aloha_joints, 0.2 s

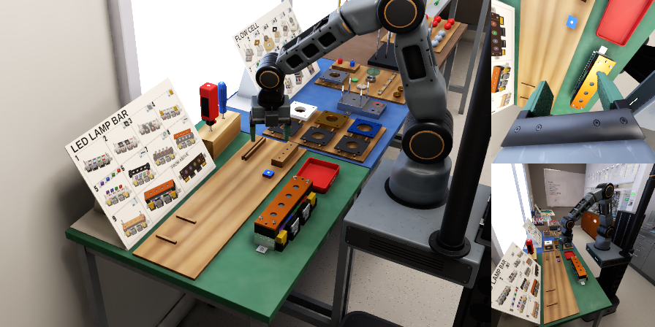R joints -12 12 118 -8 48 75, 443 62 211, 6 -10 -99, -84 -54 0, 75. Torso joints 586. Base. Camera -155 1264 1029, 40 -72 -56, -87 -48 0
[-0.214, 0.210, 2.068, -0.148, 0.830, 1.317, 0.80, 0.586, 0.000, 0.000, 0.000]

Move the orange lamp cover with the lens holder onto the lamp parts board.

[-0.271, 0.209, 2.151, -0.115, 0.775, 1.516, 0.80, 0.586, 0.000, 0.000, 0.000]
